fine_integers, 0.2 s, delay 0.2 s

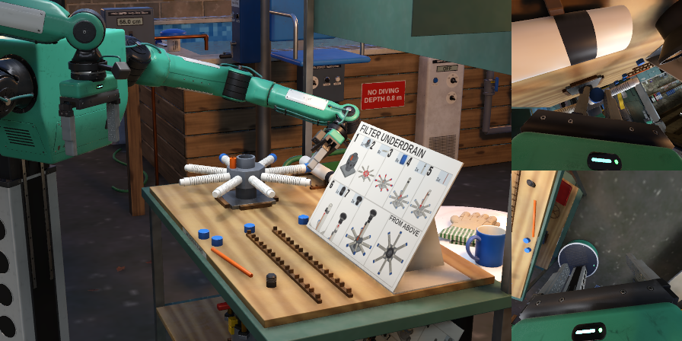R 459 -349 355, 0 0 -100, 0 -100 0, 110. L 515 509 94, -24 -80 -55, 66 -55 51, 26. Base. Camera 1386 -1408 698, -46 84 -28, 88 48 -1
45934,-34948,35516,-31415,-4,34,11000,51471,50900,9426,21269,6846,-6841,2636,0,0,0

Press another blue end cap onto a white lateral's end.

46007,-34801,35523,-31423,-2,27,11000,50561,49429,8916,21252,6810,-6891,36,64,71,3
